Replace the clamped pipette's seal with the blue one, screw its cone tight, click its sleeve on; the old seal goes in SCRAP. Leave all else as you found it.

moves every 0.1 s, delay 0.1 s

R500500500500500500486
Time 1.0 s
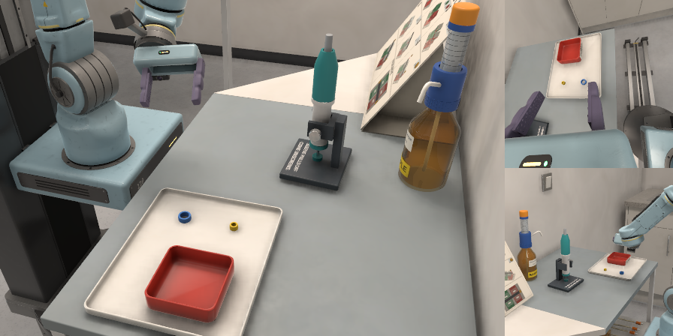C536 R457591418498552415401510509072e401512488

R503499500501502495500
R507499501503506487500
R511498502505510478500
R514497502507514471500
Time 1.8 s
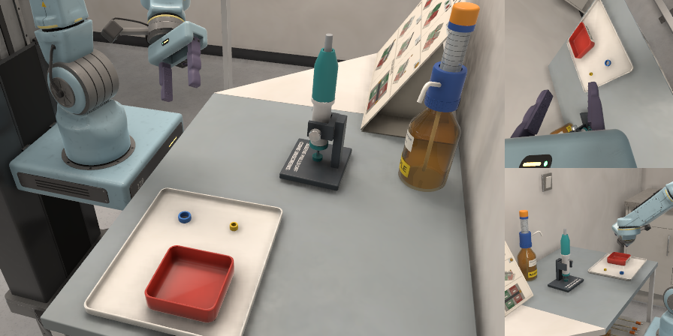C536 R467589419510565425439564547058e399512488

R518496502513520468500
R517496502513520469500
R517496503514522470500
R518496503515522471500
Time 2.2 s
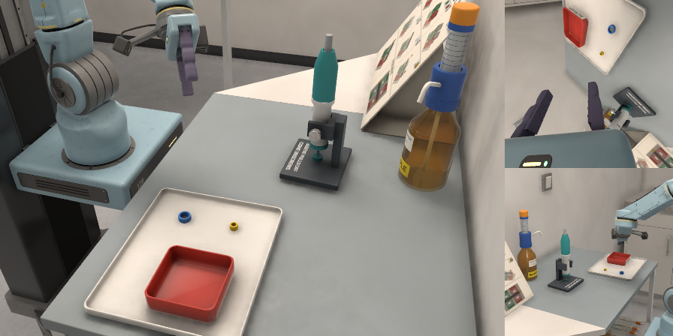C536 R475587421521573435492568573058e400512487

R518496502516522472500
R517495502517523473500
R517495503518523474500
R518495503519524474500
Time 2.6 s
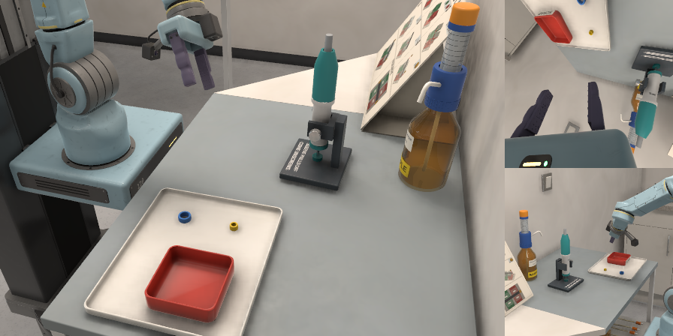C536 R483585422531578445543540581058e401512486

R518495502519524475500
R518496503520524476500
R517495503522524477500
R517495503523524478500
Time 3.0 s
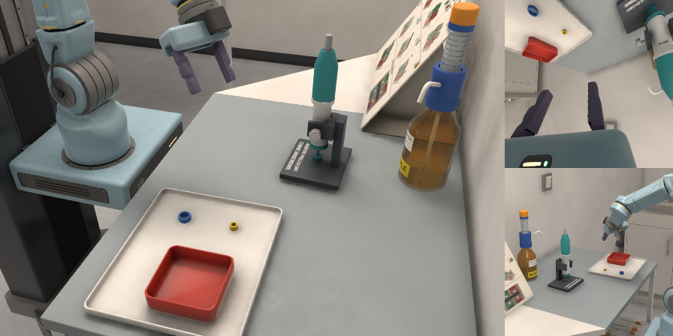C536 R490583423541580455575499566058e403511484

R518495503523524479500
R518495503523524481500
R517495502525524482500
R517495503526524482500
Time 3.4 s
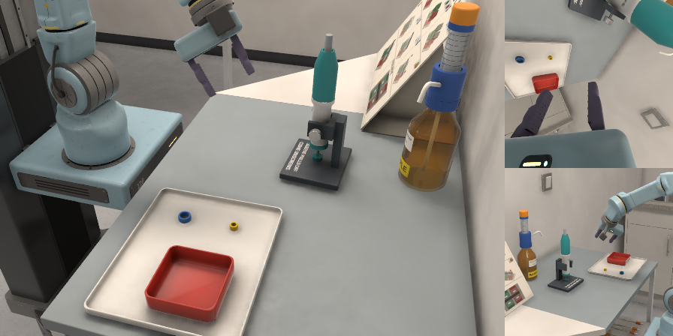C536 R498581425552580469586453521058e407511482

R517495503527524483500
R517495503527523485500
R517495503528523485500
R517494503529523486500
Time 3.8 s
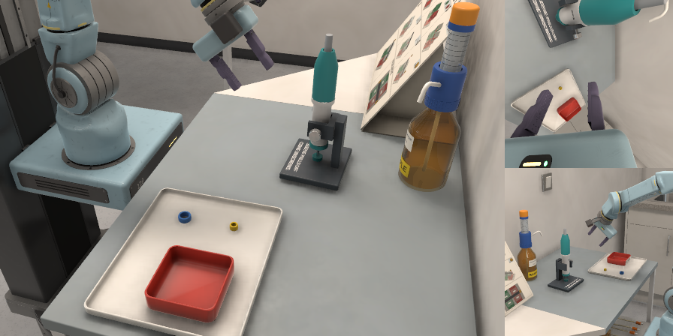C536 R505579426560577479572437473058e410511480

R517494503530522488500
R517494503530522489500
R517495503531522489500
R517495503531521490500
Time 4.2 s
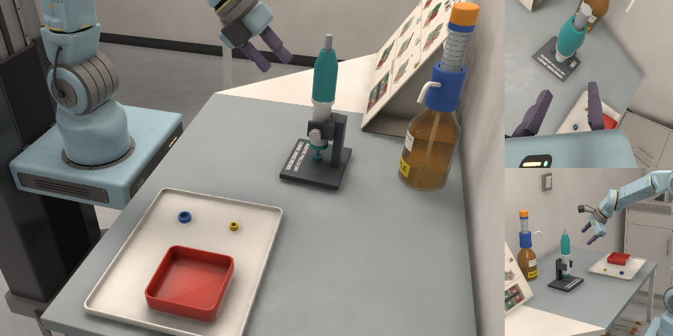C536 R514576428570571494539455420058e416512477

R516495502530519492500
R515495502529517493500
R512495502524514494500
R508497502516509496500
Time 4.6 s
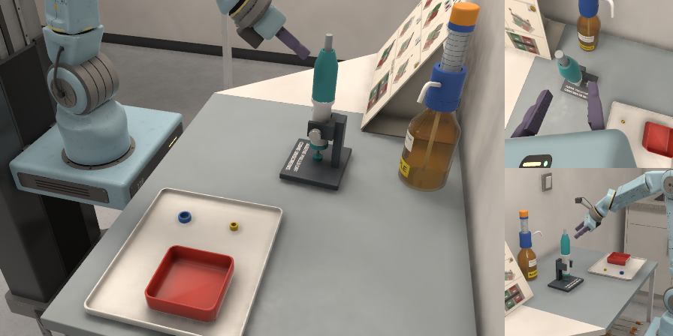C536 R520574429576565504512492401058e421513474

R505498501509505498500
hold
hold
R500500500500500500500
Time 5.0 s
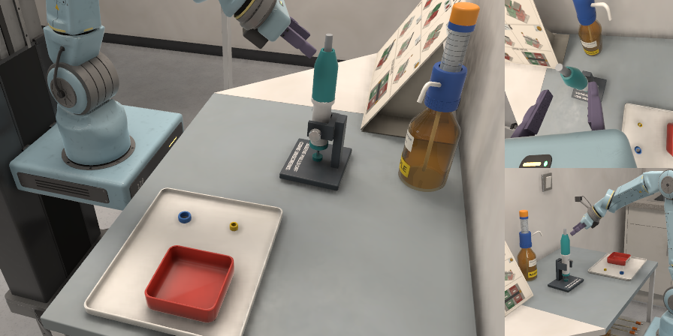C536 R522573429577563505507500400058e421513474

R500500500
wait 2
R504508503
R508517505
R513524507
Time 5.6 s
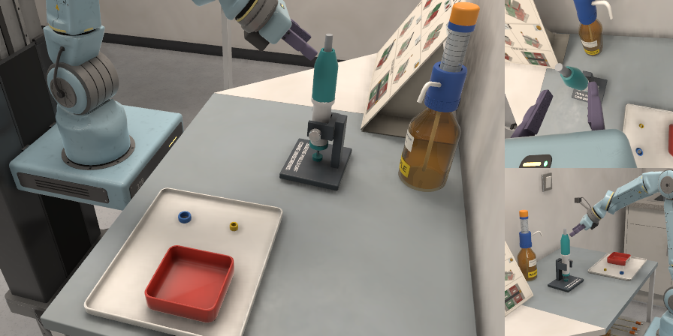C536 R524577430577563505507500400058e423513473

R515527507
R516524506
R514517504
R509510504
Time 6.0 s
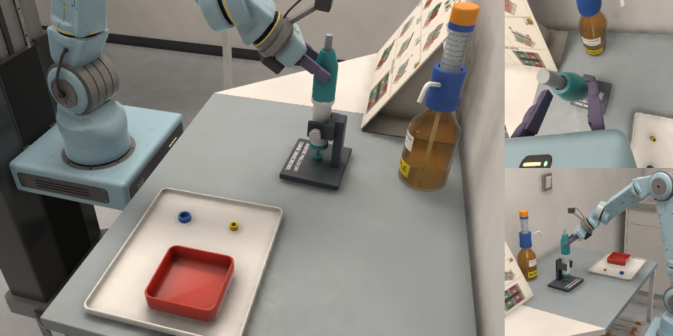C536 R530587433578563505507500400058e431515470

R506507503
hold
R501500500
hold
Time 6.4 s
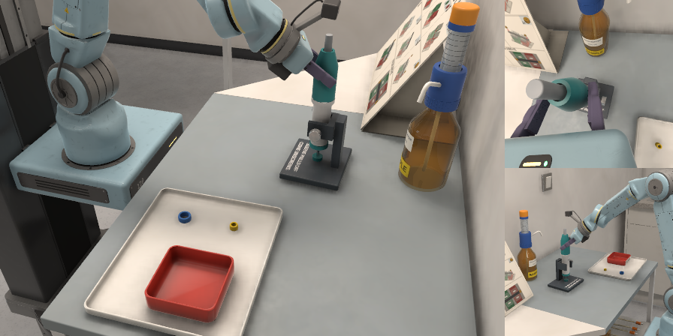C536 R532588433578563505507500400058e432515470

hold
R500500500500500500460
R500500500500500500460
R500500500500500500460
R500500500500500500460
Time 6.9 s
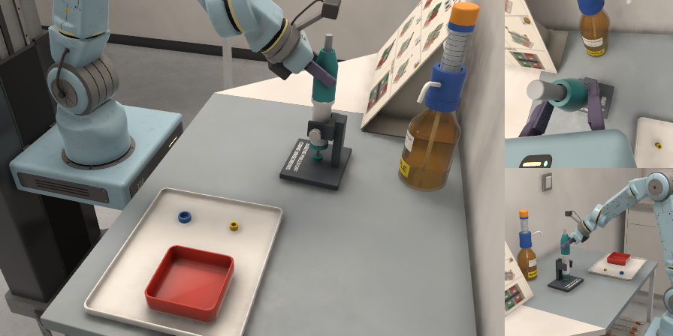C536 R532588433578563505507500400039e433515470

R500500500500500500461
hold
R500499500
R500494500
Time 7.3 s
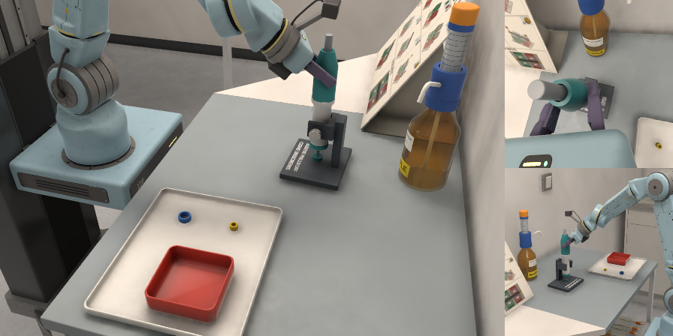C536 R532588433577563505507500400038e432515470

R500488501
R499488501
R500496500
hold
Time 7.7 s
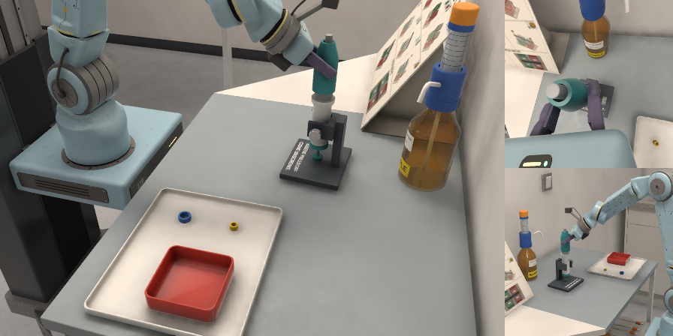C536 R532585434577563505507500400038e431515471

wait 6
R500490500
R500480500
R500474500
R501471500
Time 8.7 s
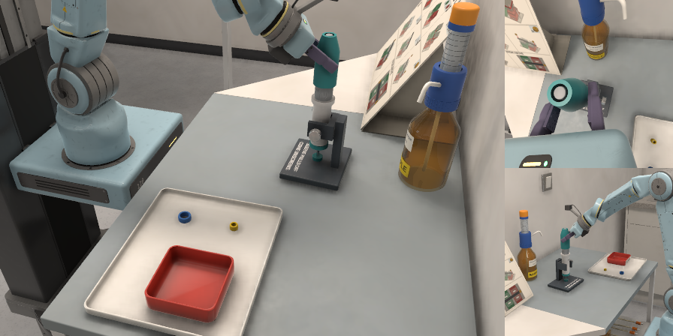C536 R531579434577563505507500400038e428514472

R500465500
R499460501
R492457505500498500500
R484463509500497500500
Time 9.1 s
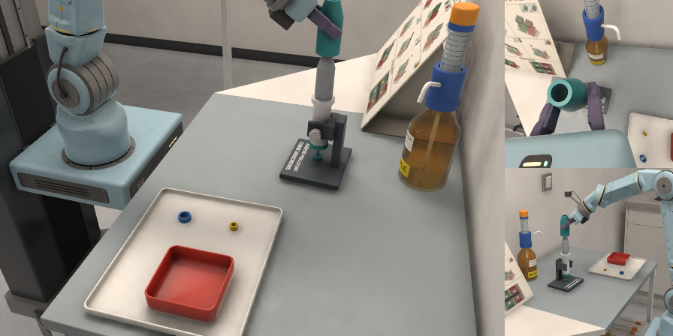C536 R531563434577563506507500400038e423513475

R475485514500495499500
R471513519500493500500
R475533518500492500500
R482543515500492500500
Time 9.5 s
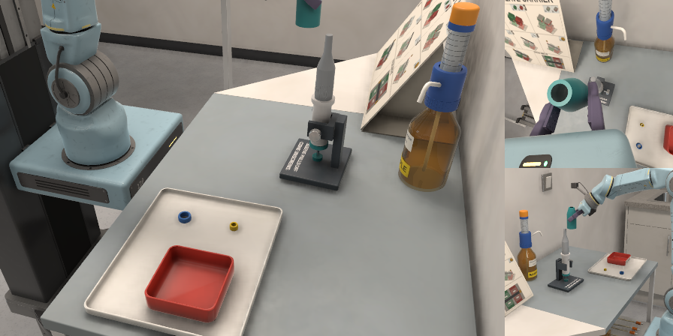C536 R520561441577563512516500401038e413512478

R487549512500492501500
R488551512500493501500
R490550512500493501500
R490550512500493501500
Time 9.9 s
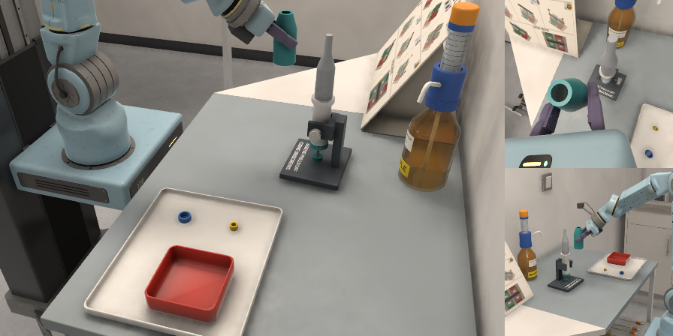C536 R514582446575563521527500404038e417512476

R491549511500493500500
R490550511500493500500
R491548510500493501500
R491547510500493500500
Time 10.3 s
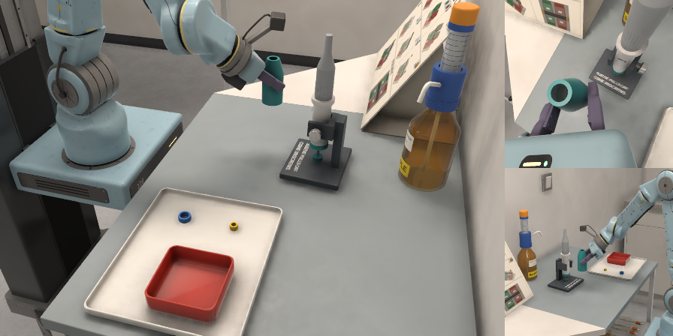C536 R511601450573563527535500406038e425514473

R493544508500495500500
R495537505500497500500
R498528503
R499519501
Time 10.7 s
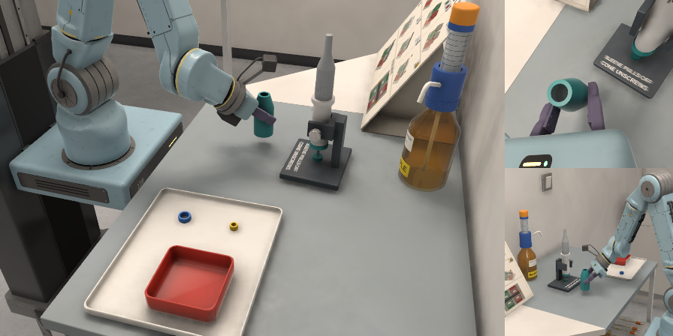C536 R507620454571563533542500409038e440518465

R499513500
R500508500
hold
hold
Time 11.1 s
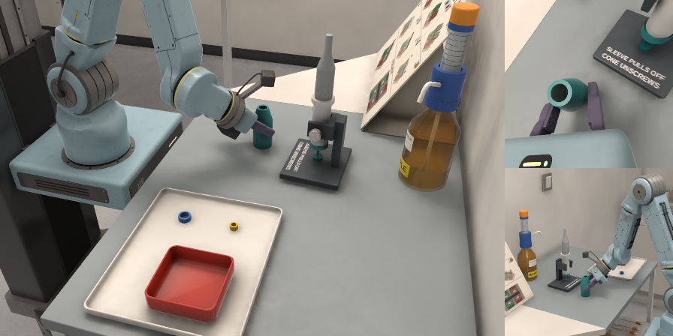C536 R507626454571562533542500409038e445521463

R500505500499499501511
hold
hold
hold
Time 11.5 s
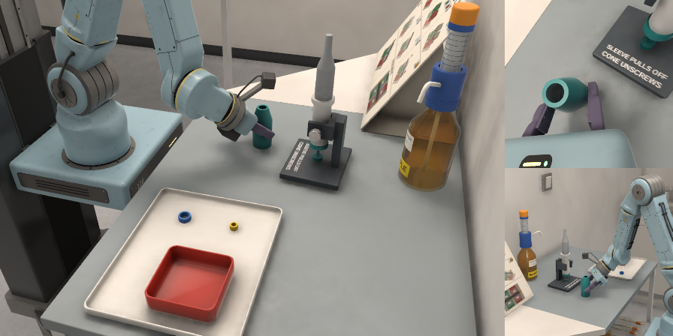C536 R507627454570563533543500410049e446521462

R500498500
R499494497
R496488494500501500500
R489478490500502501500
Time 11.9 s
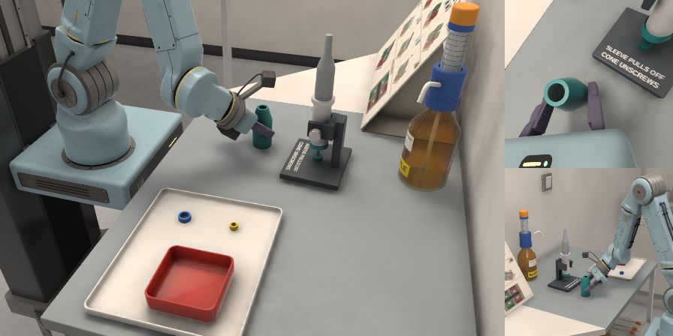C536 R507625453570563533543500410049e445521463

R483470488500502503500
R488468490500505506500
R498471493500508509500
R504473494500510511500
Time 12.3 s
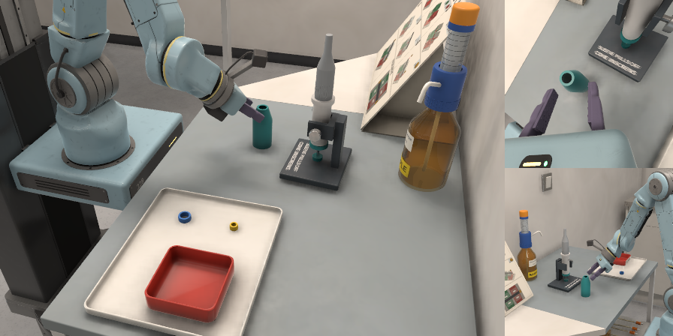C536 R502611448566569528536503407049e428514470

R507474494500510511500
R509475494500510510500
R510476494500510510500
R510475493501511511500
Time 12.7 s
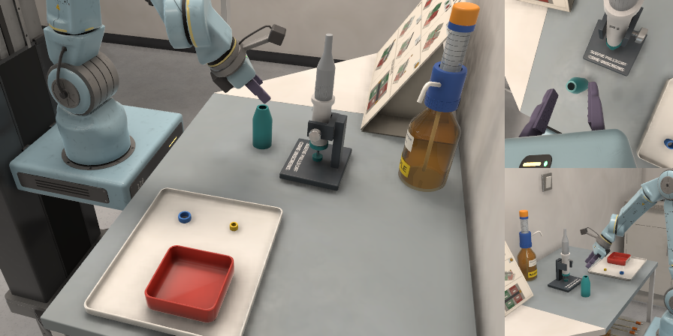C536 R505602446559579519523507403049e422513475

R511475493501511512500
R513473492500512513500
R514471491500512514500
R515470490500513514500
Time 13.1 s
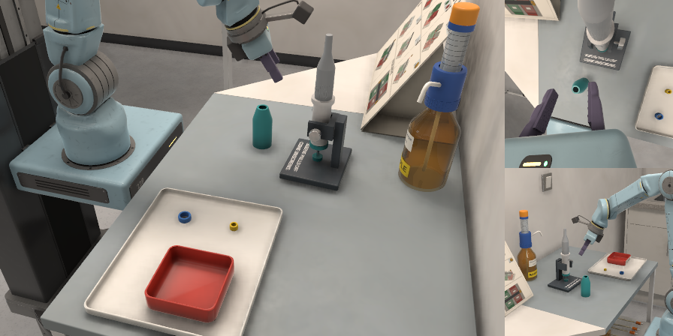C536 R511588443543590510502510401049e423513476

R515471490500514514500
R515472491500513514500
R516473491500512515500e532508500
R516473491500512515500e537510500
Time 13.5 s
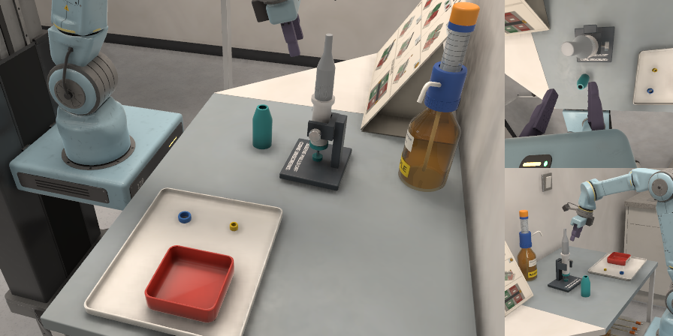C536 R517577439527596503483508402049e430514475

R516475491500512514500
R515480490500512513500
R515489492500510511500
R513498494500507508500
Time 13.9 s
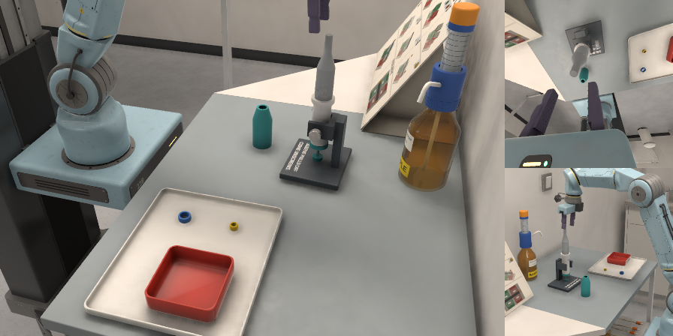C536 R525566435505600500462502407049e450521474

R508503496500504505500
R503503498
hold
hold
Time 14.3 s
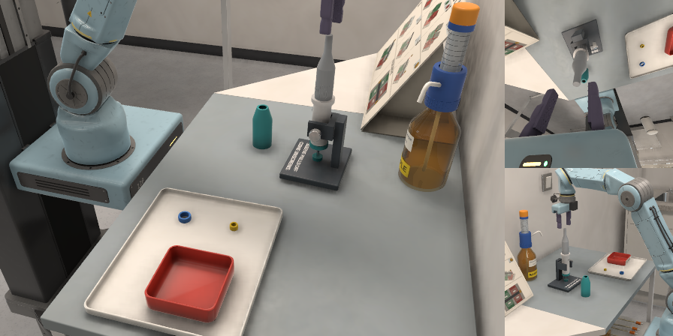C536 R527567434500600500459500409049e455524473

hold
hold
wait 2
R501508500
R501518500
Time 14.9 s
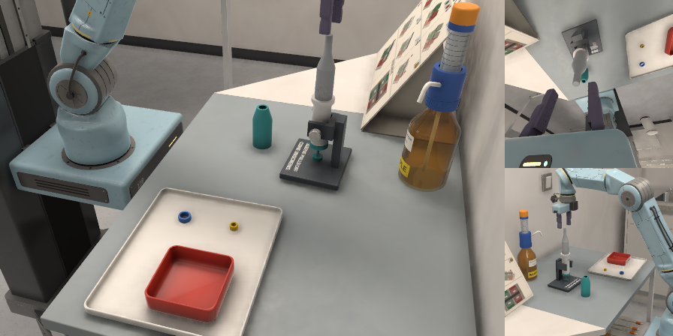C536 R527569434500600500459500409049e455524473

R501527500
R500531501
R500528501
R501522502
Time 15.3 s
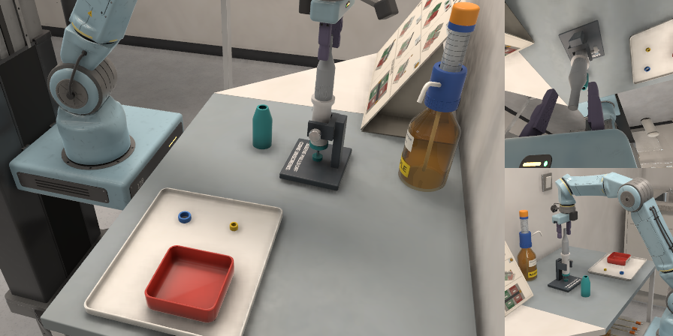C536 R527581434500600500459500409049e456524474

R501515502
R501509502
R500503501
hold
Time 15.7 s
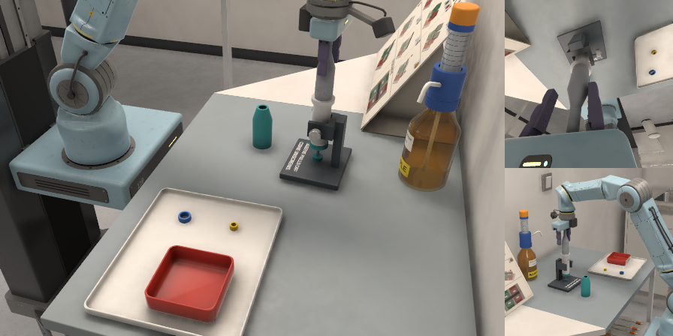C536 R527585435500600500459500409049e456524474

R500500500
hold
R500500500500500500460
R500500500500500500460
R500500500500500500460
R500500500500500500461
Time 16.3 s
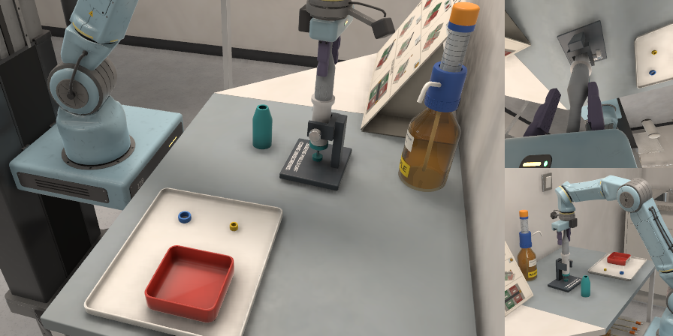C536 R527585435500600500459500409033e456524474

hold
hold
R500500500500498500500
R501500500500491500500
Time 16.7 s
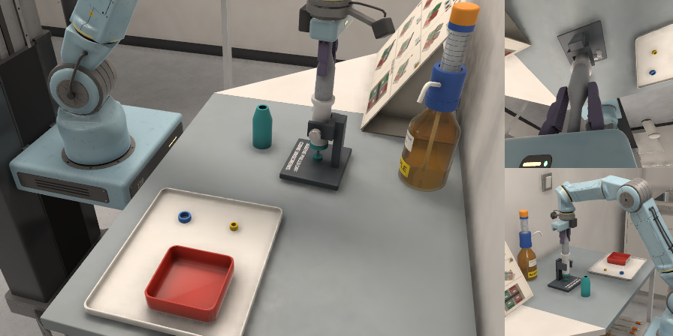C536 R527585435500600500459500409029e456524474

R503500500500480500500
R505500500500467501500
R506500500500457501500
R506500501500451500500
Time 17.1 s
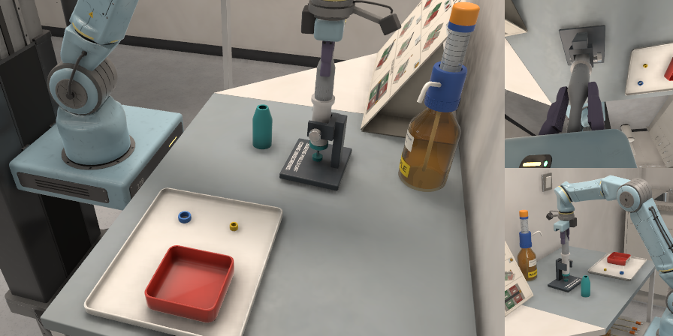C536 R529585434500600500495500400029e457525472

R507500502500447500500
R506500504500446500500
R506500505500446500500
R505500506500446501500
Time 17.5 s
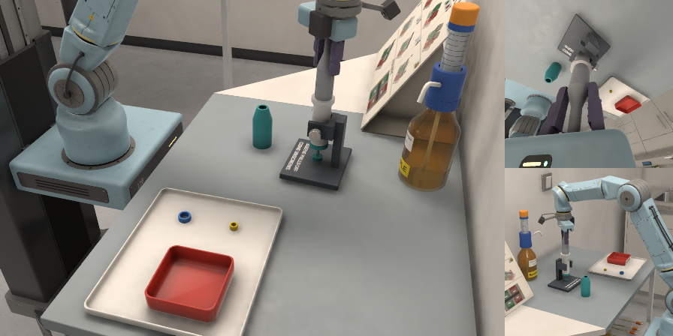C536 R531585435500600500561500420029e457525469

R504501506500445501500
R502501507500445501500
R501501507500446501500
R500501507500447501500
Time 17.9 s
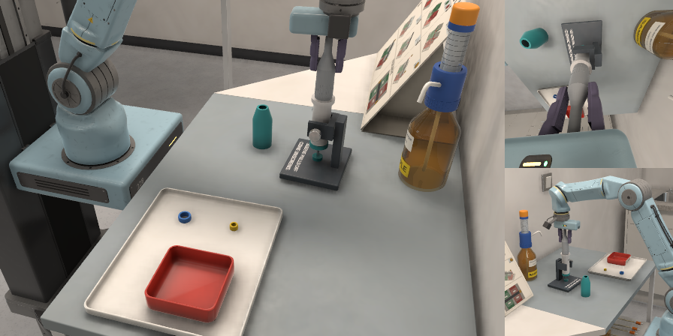C536 R532585438500600500600500501029e455525465

R499501507500445501500
R497501506499445501500
R496501505499445501500e492498492
R496501504499447501500
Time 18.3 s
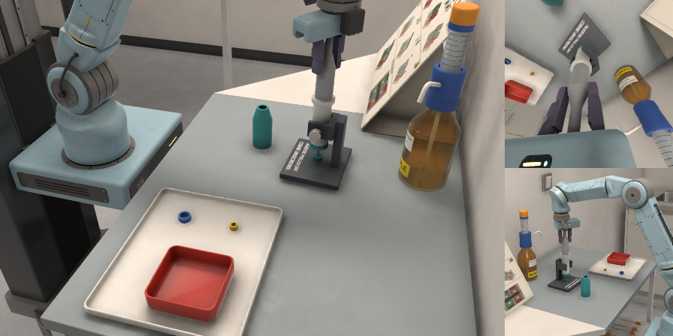C536 R531585441500600500574500567029e453524464

R495501503499448501500
R495501502499447501500
R495501500499448500500
R495501499500448500500
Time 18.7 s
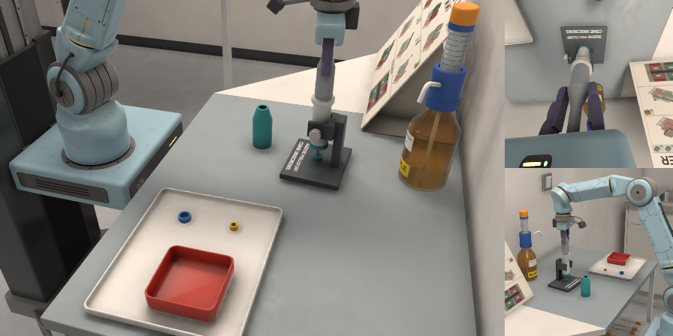C536 R528585442500600500494500600029e449523460

R496501498500448500500
R496501498499449500500
R497502497499451500500
R498502496500453500500
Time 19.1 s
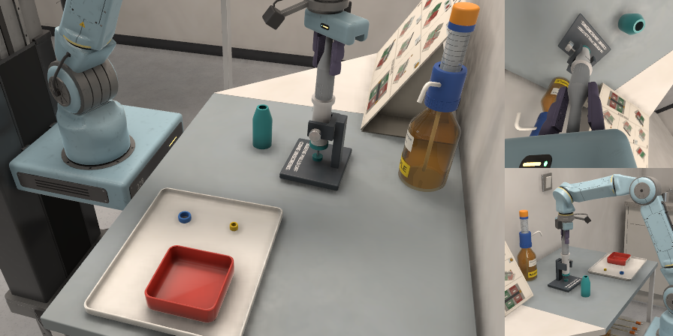C536 R526585440500600500426500568029e446523457

R500502497500463500500
R501502499500476500500
R501502500500487500500
hold
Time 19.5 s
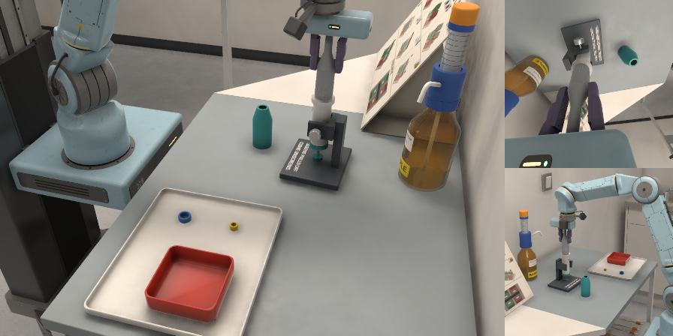C536 R525585439500600500404500526029e445523455

hold
R502502502500500500516
hold
hold
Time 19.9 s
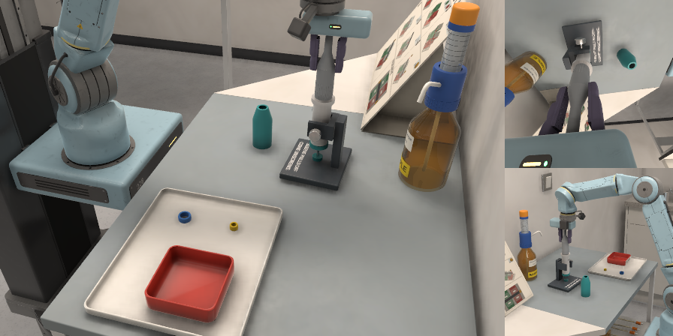C536 R525585439500600499403500524033e445523455

R501502499
hold
R499501499
R496499500
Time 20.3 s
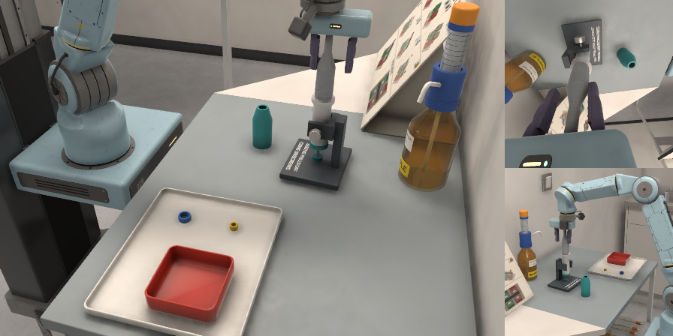C536 R525585439500600500403500524045e445523455

R496498501500508500500
R498499503500517500500
R502500505500530500500
R504500507500542499500
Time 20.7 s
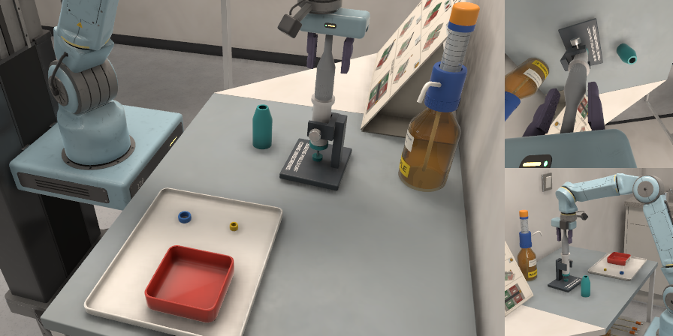C536 R524585440500600500409500541045e444522457

R506500506500548499500
R507500505500551500500
R508500504500551500500e508503503
R508500502500550499500
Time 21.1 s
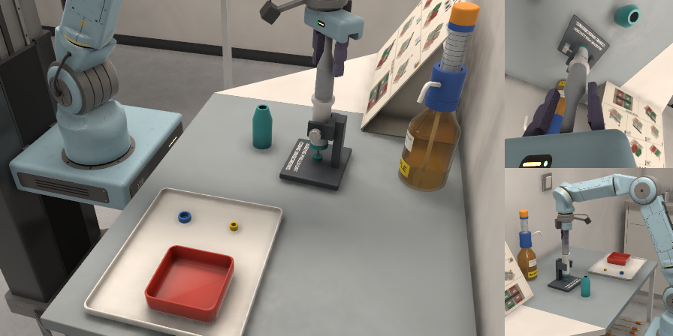C536 R527585443500600500461500592045e447522460

R509500500500550499500
R509500499500551500500
R509500497501553500500
R508500495500553499500
